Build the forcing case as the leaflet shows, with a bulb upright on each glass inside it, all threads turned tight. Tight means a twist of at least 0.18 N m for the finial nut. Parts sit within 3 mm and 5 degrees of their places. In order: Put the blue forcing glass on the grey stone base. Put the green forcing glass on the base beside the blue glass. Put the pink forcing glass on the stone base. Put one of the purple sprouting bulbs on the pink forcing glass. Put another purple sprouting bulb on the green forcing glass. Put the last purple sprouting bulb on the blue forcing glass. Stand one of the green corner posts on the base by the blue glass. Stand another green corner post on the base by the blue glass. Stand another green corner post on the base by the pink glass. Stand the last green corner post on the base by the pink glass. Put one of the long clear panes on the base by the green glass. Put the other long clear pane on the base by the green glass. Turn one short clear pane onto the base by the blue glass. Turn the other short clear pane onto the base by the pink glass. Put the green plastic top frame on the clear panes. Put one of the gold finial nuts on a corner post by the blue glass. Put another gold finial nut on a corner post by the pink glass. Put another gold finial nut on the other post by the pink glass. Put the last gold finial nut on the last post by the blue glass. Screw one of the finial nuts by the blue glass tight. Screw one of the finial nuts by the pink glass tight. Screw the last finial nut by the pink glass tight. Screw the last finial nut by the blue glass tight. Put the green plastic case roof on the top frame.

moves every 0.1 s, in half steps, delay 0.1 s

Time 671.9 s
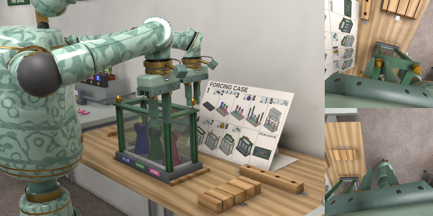C514 R496571501500600500437500422035e437530462 L523586603500600500422500438024e476531659

L498500502
L496502500
L496506500
L498506500
L500506502
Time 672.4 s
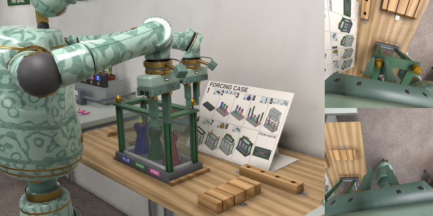C514 R496571501500600500437500422035e437530462 L522587603500600500422500438024e476531660

L500508500
L498508500
L498506500
hold
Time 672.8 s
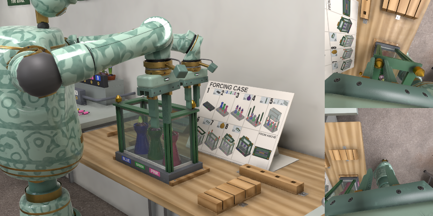C514 R496571501500600500437500422035e437530462 L523588604500600500422500438024e476532660

hold
L498502500500498500512
hold
hold
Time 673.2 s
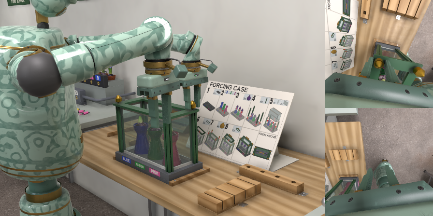C514 R496571501500600500437500422035e437530462 L522589604500600500422501437036e476532660

hold
L500486500
L500462500
L497448508
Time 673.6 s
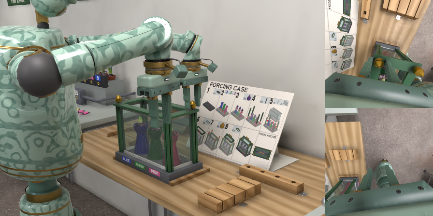C514 R496571501500600500437500422035e437530462 L523587604500600500422500437036e476532660

L490448521
L482460546500500500506
L474472574
L467486593
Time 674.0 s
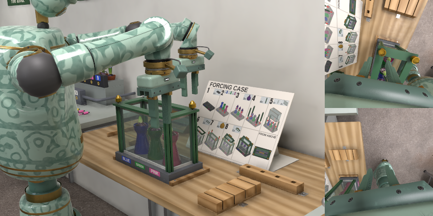C514 R496571501500600501437500422035e437530462 L520578610501600500422501437042e474526665

L462496603
L460504605
L460510605
L462518601
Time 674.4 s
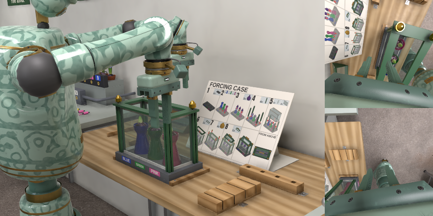C514 R496571501500600501437500422035e437530462 L513577632501600500422501437042e468525687

L462528601
L465544595
L469560587
L472574576
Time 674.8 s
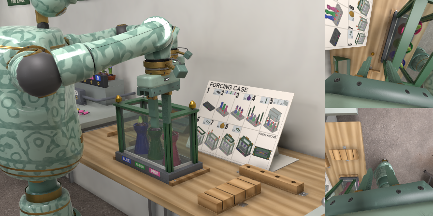C514 R496571501500600501437500422035e437530462 L505585653501600500422501437042e457530705

L475586564
L480594550
L485598539
L488604531
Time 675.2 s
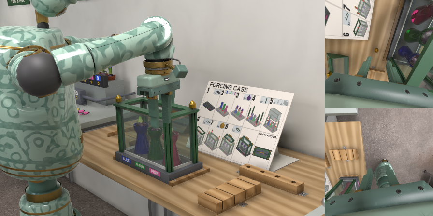C514 R496571501500600501437500422035e437530462 L500604666500600500422500437042e448540715

L492606523
L493606515
L497602508
L498586504e501536490
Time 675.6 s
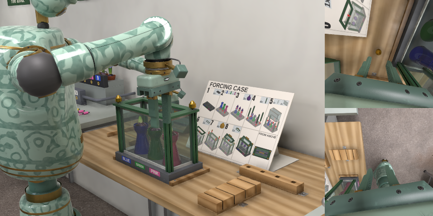C514 R496571501500600500437500422035e437530462 L499627670500600500422500437042e445552716

L498562502
L498536500
L500514500
L500502500
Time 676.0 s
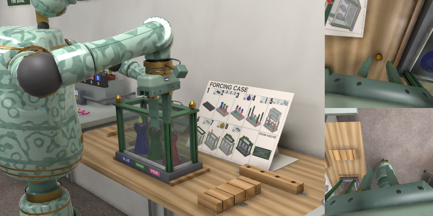C514 R496571501500600500437500422035e437530462 L498639670500600500422500437042e445558714

hold
hold
L500510498
L500524498502502500500
L500534498
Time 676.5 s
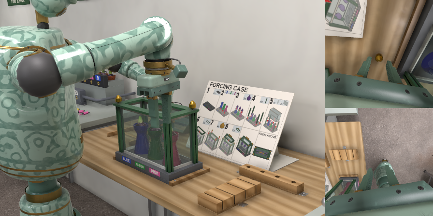C514 R496571501500600500437500422035e437530462 L499640670500600500422500437042e445559714

L500534500
L498528500
L498520500
L500512500
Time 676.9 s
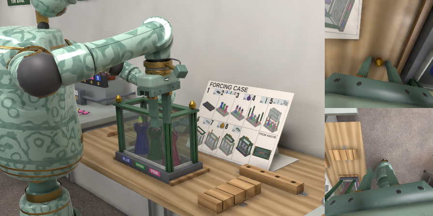C514 R496571501500600500437500422035e437530462 L499647670500600501422500438042e446563712

L500504500
hold
L498498500500500500478
hold
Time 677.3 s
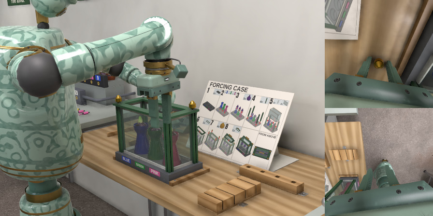C514 R496571501500600500437500422035e437530462 L499648670500600501422501438037e446563711

hold
hold
L500496500500500500496
L500484500
L500472500
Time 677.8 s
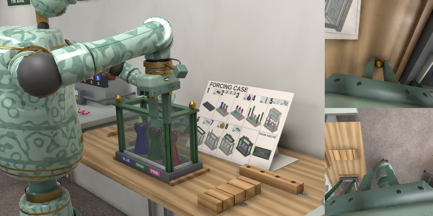C514 R496571501500600500437500422035e437530462 L499648670500600501421500438024e446563711

L500470500
L500474500
L500486500
L498494500
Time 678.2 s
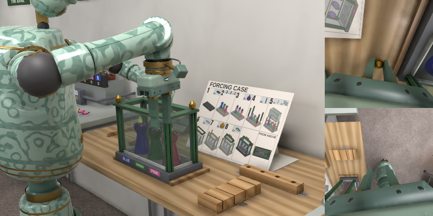C514 R496571501500600500437500422035e437530462 L499642670500600501422501438024e446561713

hold
hold
L500474500
L500446500
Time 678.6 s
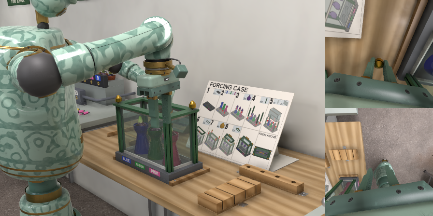C514 R496571501500600500437500422035e437530462 L498641670500600501422500438024e446560713

L500418498
L496404498
L494394498
L494392496
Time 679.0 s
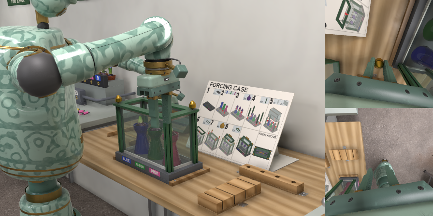C514 R496571501500600500437500422035e437530462 L498624670501600501422501438024e445553716

L492390495
L487392493
L481392491
L475396488
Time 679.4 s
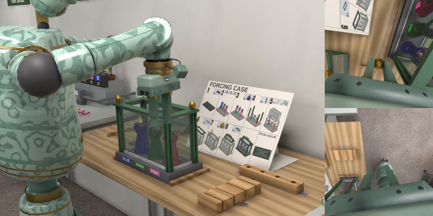C514 R496571501500600500437500422035e437530462 L496600669501600501422501438024e443542719

L465408485
L452422478
L440446473498500502500
L433470469
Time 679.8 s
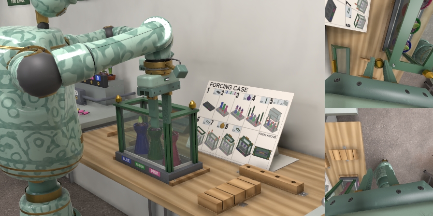C514 R496571501500600500437500422035e437530462 L488582665501600501422501438024e441531720

L442498473
L458518479
L479528490
L494528496
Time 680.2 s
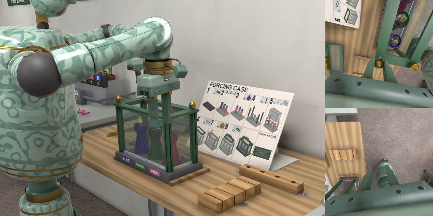C514 R496571501500600500437500422035e437530462 L477582660500600500422500438024e438529721

L498518500
hold
hold
hold
L500500500500498498500
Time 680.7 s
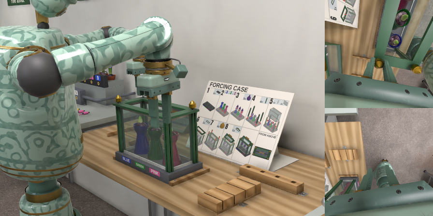C514 R496571501500600500437500422035e437530462 L477586660500600500422500438024e438532722

L500502500
L500504500
L500506500
L500508500
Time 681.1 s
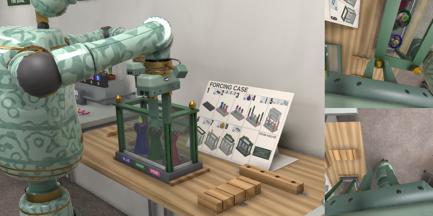C514 R496571501500600500437500422035e437530462 L477586660501600500422501437024e438532722

L498508500
L498508500
L500506500
L500504500
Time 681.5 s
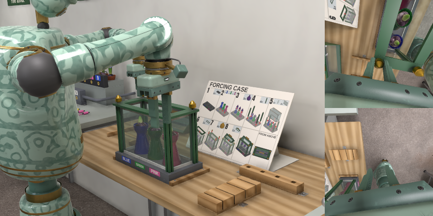C514 R496571501500600500437500422035e437530462 L477588660501600500422500437024e438533722

hold
hold
R503498518500484500500 L500502500500500498512
R509498539500468500503 L500498500
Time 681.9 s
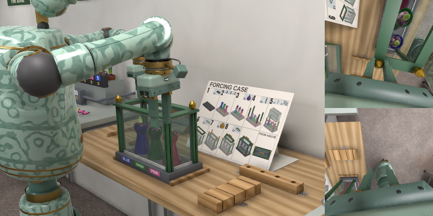C514 R496571501500600500438500421035e437530462 L477589660501600500422501437024e438533722

R515498561500450500500 L500480500500500500500
R520498579500434500500 L498458500500498500500
R523498592500420500500 L498444500500488500500
R524496602500412500500 L500442500500472500500
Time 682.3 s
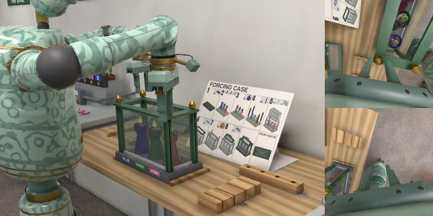C514 R500571516500600500476500403038e446528466 L477583660501600500423501436036e438531722

R526496606502410500500 L500456502500450500500
R527496608502408500500 L498472502500430502503
R527496608502410500500 L498486500500422502500
R527496608502408498500 L500494500500420500500
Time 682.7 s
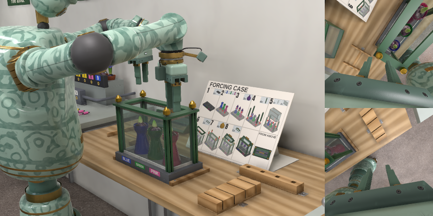C514 R506570538499600500542500409038e461523479 L477575660500600501456501410039e437524721

R526496606502408498500 L500506500500426500500
R527496608502408500500 L498514500500434500500
R529498608502410500500 L498522500500454500500
R527498608502408500500 L498526500498474500500
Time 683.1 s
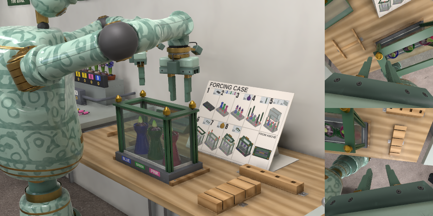C514 R512569561499600500590501456038e474519496 L477576660500600502506502400039e437520720

R526498606502408498500 L500518500
R526500606502408498500 L498506500500498500500
R528506606500410500500
R528512604500412500500
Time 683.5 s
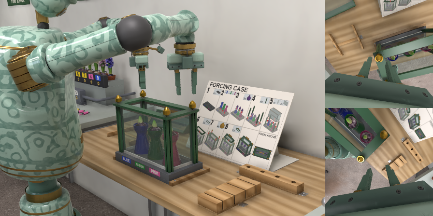C514 R517570584499600500597501522038e482516518 L477580660500600501513501401039e437522721

R523518590502424498500 L500498500
R520526575502436498500
R512530547502458498500
R506530526502478498500
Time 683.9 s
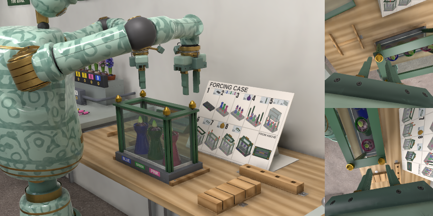C514 R522575603499600499573501568038e484518540 L477579660500600501513501401039e437521721

R505518508502492498500
R502506500500498500500
hold
hold
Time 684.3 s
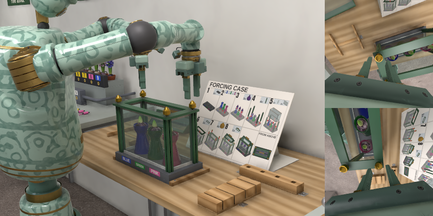C514 R523578605499600500568501573038e484521543 L477579660500600501513501401039e437521721

R500518498 L498518500
R500536498502500498500 L498536500
R500542498 L498542500
R500536498 L500534500
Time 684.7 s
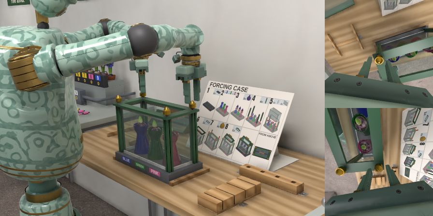C514 R523583604500600500568500573038e485523543 L477585661500600501513501401039e437523721

R498522498 L500520500498500498500
hold
hold
R500498500500500500480 L498498498500500500480
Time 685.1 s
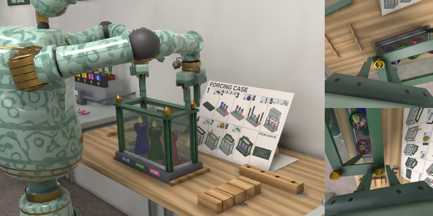C514 R523587604500600500568500573038e486526542 L477588661500600500513500401039e437526721

R500498500
hold
hold
R498498500500508500500 L498500500500508500493
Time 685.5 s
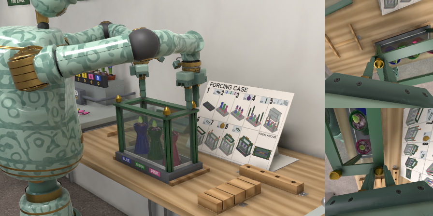C514 R523587604500600500568500573024e486526542 L477588661500600500513500401025e438526721

R498498500500546500493 L498500500500546500504
R498498500500588500500 L500500500500588500500
R500498498500610500500 L500500500500608500500
R500498498500612500500 L498500500500612500500
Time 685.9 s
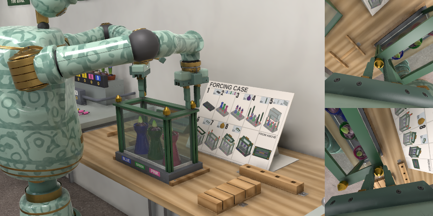C514 R523587604500600500593500537024e486526542 L477588660500600500470500405025e438528722

R498498500500612500500 L498500500500612500500
R498498500498614500500 L498500500500614500500
R498498500498614500500 L498500500500614500500
R498498500500614500500 L498500500500614500500
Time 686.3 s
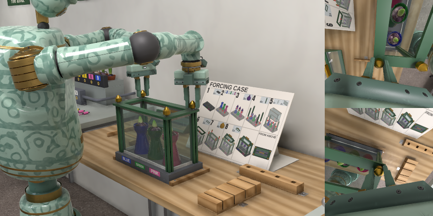C514 R523587604500600499590500456024e486528542 L477588660500600500409500459025e438532722

R500498498500612500500 L498500500500612502500
R500498498500614500500 L498500500500614502500
R498498500498612498500e502520502 L498500500500612500500
R498498500498612498500 L498500500500612500500
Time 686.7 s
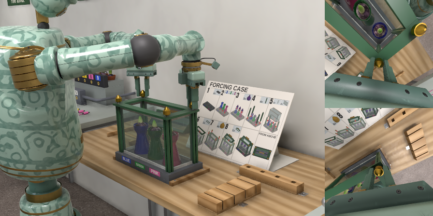C514 R523587604499600499527500404024e486530542 L477588660499600501409499541025e439537722

R498498500500612500500 L500500500500612502500
R500498498500612500500 L500500500500612502500
R498498500498614500500 L498500500500612500500
R498498500498606500500 L498500502502604500500
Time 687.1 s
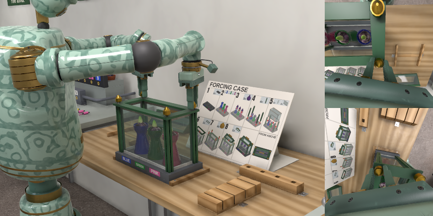C514 R523587604498600500447499415024e486534542 L477588660499600501468499595025e439541721

R498498500498568500500 L498500502502568500500
R498498498500524500510 L498500500500526500510
R498498500500504500509
hold
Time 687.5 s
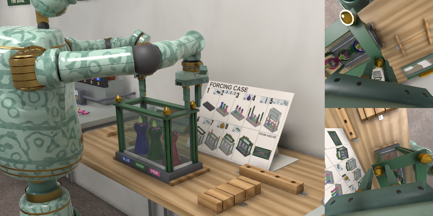C514 R523587604498600500417499444034e487535542 L477588661500600501509499600035e439544721

R498500500
R498500498498492500500 L500500500502492500500
R500500498500456500500 L500500500502456500500
R500498500500416500500 L498498498500416500500
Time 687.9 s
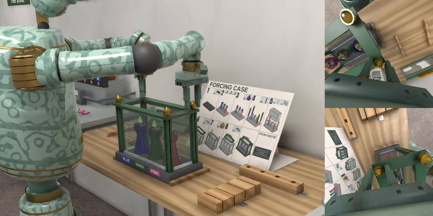C514 R523587604498600499421498438033e486535542 L477589661500600502502498600035e439544721

R500498500500398500500 L498498498500398500500
R498498500500396500500 L500498500500396500500
R498500498502394500500 L500498500500394498500
R500500498502394500500 L498498500500394498500
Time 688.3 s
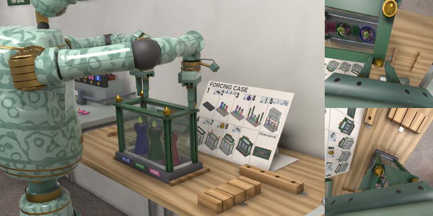C514 R523587604499600499484498401033e486532543 L477589661499600501434499575035e439540722

R500498500500394500500 L498500498500394500500
R498498500500394500500 L500500498500394500500
R498498500500394500500 L500498500500394500500
R500498498500396500500 L498498500500394500500
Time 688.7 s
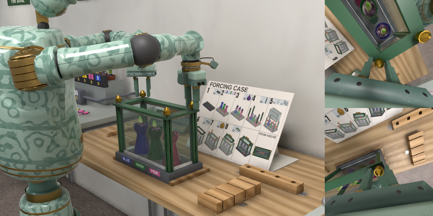C514 R523587604500600499558499419033e486529542 L477589661499600501400499507035e439536722

R500500500500394500500 L498498498500394500500
R500498500502394502500 L500498498500394500500
R498498500500394502500 L500500500500394500500
R500500500500394500500 L500500500500396500500
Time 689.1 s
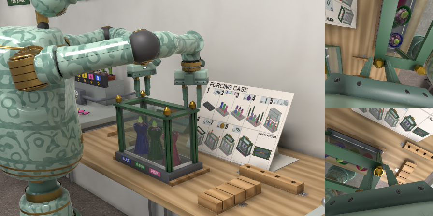C514 R523587604500600500599500483033e486527542 L477589661499600500425500434035e438532722

R498500500502394500500 L498498500500394500500
R498498500502396500500 L498498498502394500500
R500498498500396500500e500500498 L498500498502396500500
R500500500500392500500 L500500498500394498500
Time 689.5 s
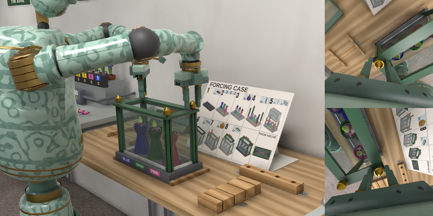C514 R523587604500600500582500558033e485525542 L477589660500600501494501400035e438528721

R498500500500394500500 L500498500500394498500
R498498500500402500500 L498498500500402500500
R498498498500438500500 L498498500500438500500
L500500500500478500500
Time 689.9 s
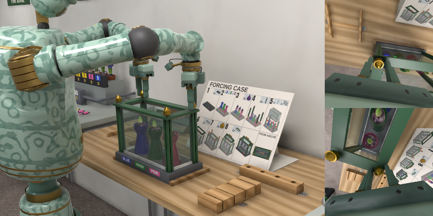C514 R523587604500600501522499597033e485525542 L477589661500600501561501421035e438524721

R500500500500496502500
hold
hold
R498498500500502498485 L498498498500500500484
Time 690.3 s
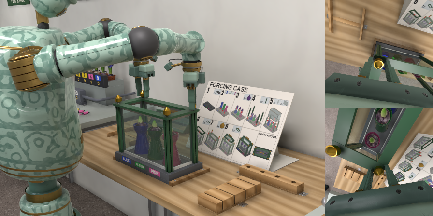C514 R523587604499600501518500598033e485525543 L477589661500600501565501424035e438523721

hold
R500498500500500500500
hold
R498498498500508500493 L498498500500508500493
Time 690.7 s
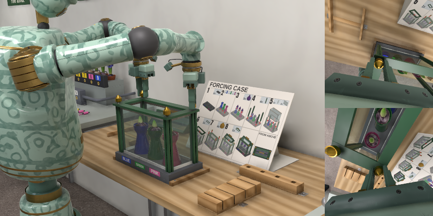C514 R523587604499600501518500598024e485524543 L477589661500600501565501424025e438523721

R498498498500546500500 L498498500500546500504
R498498500500588500500 L498498500500588500500
R498498500500610500500 L498498500500610500500
R498498500498612500500 L500498500500612500500
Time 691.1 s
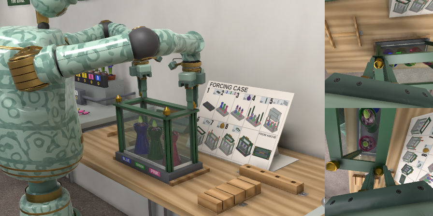C514 R523587604500600501558500582024e485525542 L477589661500600501527500404025e438525721

R498498498500614502500 L500498500500614500500
R498498498500612502500 L498498500500612500500
R498498498498614502500 L498498500500614500500
R498498500498612502500 L498498500502612500500
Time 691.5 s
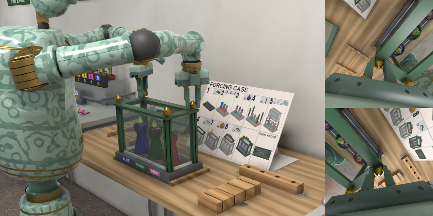C514 R523587604499600501599501512024e486526542 L477589661500600500446500416025e438530722

R498498500498612500500e502516500 L498498500502612500500
R498498500500612500500 L498498500502612500500
R498498498500614502500 L498498500500614500500
R498498500500612502500 L498498500500612502500
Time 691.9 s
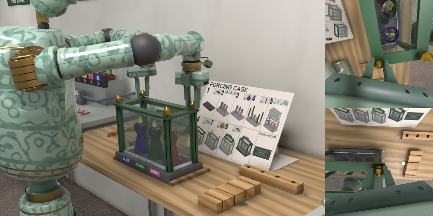C514 R523587604499600500575501434024e486529542 L477589661500600501401500484025e438534722

R498498500500612502500 L498500500500612502500
R498498500500614502500 L498500500500614500500
R498498500500612502500 L498500500500612500500
R496498500500614502500 L498500500500614500500
